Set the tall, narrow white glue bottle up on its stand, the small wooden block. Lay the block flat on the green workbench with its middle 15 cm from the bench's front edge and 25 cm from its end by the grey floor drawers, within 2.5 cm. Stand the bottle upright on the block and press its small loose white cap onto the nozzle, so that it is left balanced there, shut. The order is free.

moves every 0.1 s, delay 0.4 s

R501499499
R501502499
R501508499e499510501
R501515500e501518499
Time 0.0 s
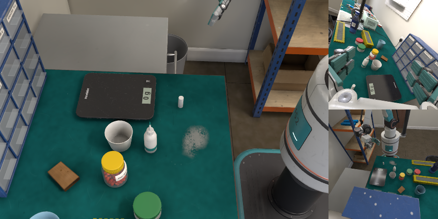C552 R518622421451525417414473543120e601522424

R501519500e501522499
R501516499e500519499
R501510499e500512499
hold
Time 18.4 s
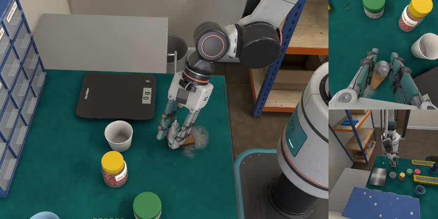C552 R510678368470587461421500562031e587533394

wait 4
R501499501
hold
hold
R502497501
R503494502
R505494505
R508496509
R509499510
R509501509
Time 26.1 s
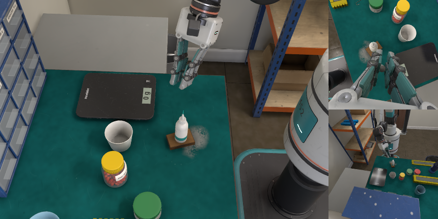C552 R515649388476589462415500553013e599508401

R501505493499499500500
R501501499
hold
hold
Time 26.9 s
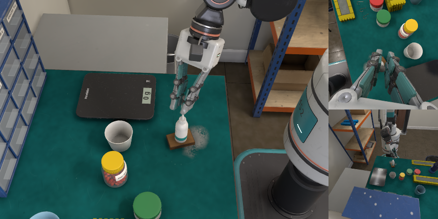C552 R515650372477589460413500550013e598508396

R501513501
R501513500
R501511500
R501508501
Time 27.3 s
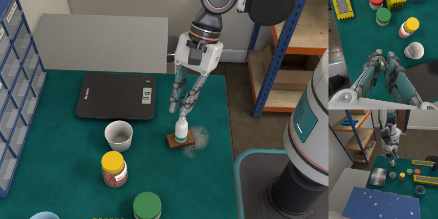C552 R514655372477589460413499550013e593510396

R501506501
R501505501
R501503500
R501504500
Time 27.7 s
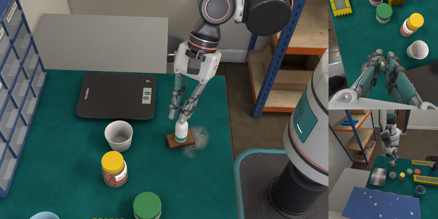C552 R514660372477589460413499550013e588513396

R500506500
R500507500
hold
hold
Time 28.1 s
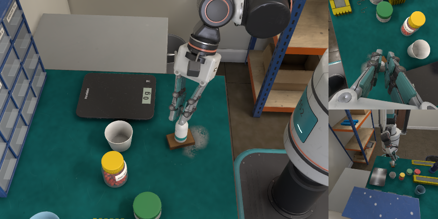C552 R515661372477589460413499550013e585514396

hold
R501502500
R501501500
R501499500
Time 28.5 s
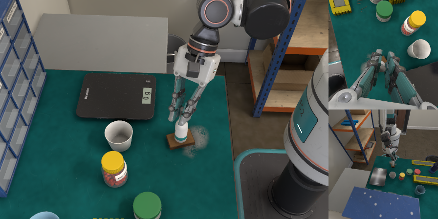C552 R514662372477589460413499549013e584514396

R501499500500500500527
hold
hold
hold
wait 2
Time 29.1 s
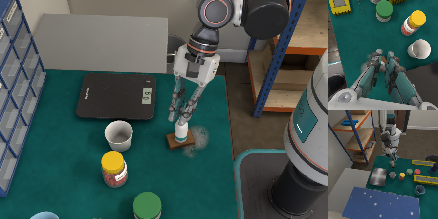C552 R514662372477589460413500550013e585514396

R502497501500500500506
R504491506
R507484511500500500514
R511477519
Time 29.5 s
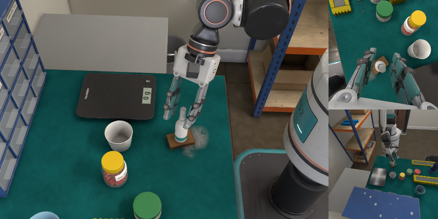C552 R514662372477589460413500550040e584514396

R515474524500500500516
R516477527
R515482525500500501510
R512487521
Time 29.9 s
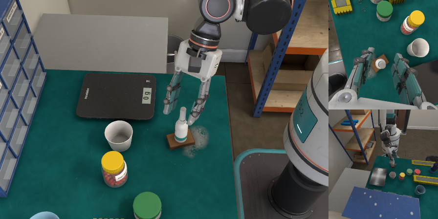C552 R516657375477589460413500549060e593510398

R510491516500500500500
R506495509
hold
hold
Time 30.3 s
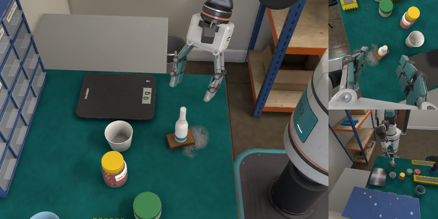C552 R523648386477589460413499549081e606506400

hold
hold
hold
hold
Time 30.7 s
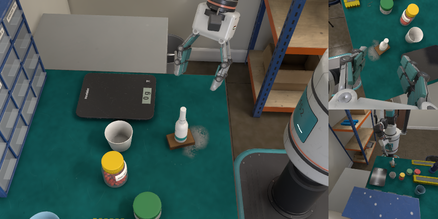C552 R525646390477589460413500549080e608506400

hold
hold
hold
hold
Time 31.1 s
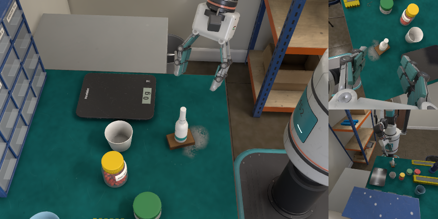C552 R525647389477589460413500549080e608506400

hold
hold
hold
hold
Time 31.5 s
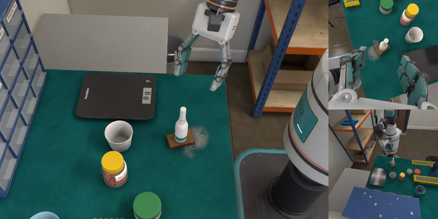C552 R525647389477589460413500549080e608506400

done
